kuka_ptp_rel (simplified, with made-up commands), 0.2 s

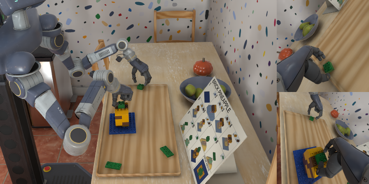R joints 36 61 -80 112 54 -72 23, 424 -4 865, -2 5 -100, 67 74 2, 19, tips 17 23 107, 17 69 108, 6 45 62, -10 42 56, -22 42 51. L joints 61 37 -49 90 47 -80 -28, 518 321 790, 0 0 -100, -91 42 0, 51, tips 15 -14 124, 24 -79 125, 6 -79 125, -10 -40 66, -21 -39 60. Torso joints 494. Base. Camera 512 -1270 1734, 0 84 -54, 100 -1 -2

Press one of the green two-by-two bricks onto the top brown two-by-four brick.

R: PTP_REL {A1 1.97, A2 1.94, A3 0.97, A4 0.31, A5 4.88, A6 0.50, A7 -4.12}
R: GRIP(22.8)
R: SET_index({index_x -0.5, index_y 1.1, index_z -0.1})
R: SET_middle({middle_x 0.0, middle_y -1.5, middle_z 5.6})
R: SET_ring({ring_x 0.9, ring_y -1.9, ring_z 4.1})
R: SET_little({little_x -0.3, little_y -1.0, little_z 2.1})
L: PTP_REL {A1 -0.03, A2 0.08, A3 0.02, A4 0.09, A5 0.02, A6 -0.10, A7 0.11}
L: GRIP(50.4)
